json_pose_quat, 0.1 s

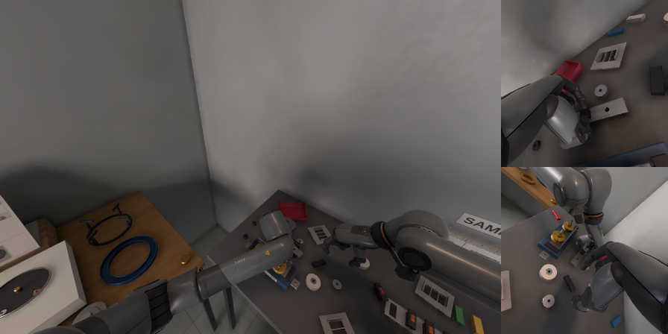R 462 -200 125, 1 0 -100, 52 85 0, 33, tips 17 12 123, 27 80 125, 6 44 75, -13 40 66. L 556 -52 19, 0 -1 -100, -93 37 0, 3, tips 17 -31 107, 25 -57 109, 6 -45 64, -13 -42 57. Base. Camera 138 16 620, 83 15 -54, 18 -98 0
{"right": {"position": [0.462, -0.200, 0.125], "rotation": [0.006, 0.269, 0.963, 0.000], "gripper": 0.033, "thumb": [0.017, 0.012, 0.123], "index": [0.027, 0.080, 0.125], "middle": [0.006, 0.044, 0.075], "ring": [-0.013, 0.040, 0.066]}, "left": {"position": [0.556, -0.052, 0.019], "rotation": [0.003, 0.561, -0.828, 0.003], "gripper": 0.003, "thumb": [0.017, -0.031, 0.107], "index": [0.025, -0.057, 0.109], "middle": [0.006, -0.045, 0.064], "ring": [-0.013, -0.042, 0.057]}, "base": [0.000, 0.000, 0.000]}

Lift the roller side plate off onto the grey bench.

{"right": {"position": [0.461, -0.200, 0.125], "index": [0.026, 0.080, 0.125], "ring": [-0.013, 0.040, 0.067]}, "left": {"position": [0.556, -0.052, 0.005], "rotation": [0.003, 0.557, -0.830, 0.003], "gripper": 0.000, "thumb": [0.018, -0.036, 0.106], "index": [0.024, -0.051, 0.105], "middle": [0.006, -0.044, 0.064]}}
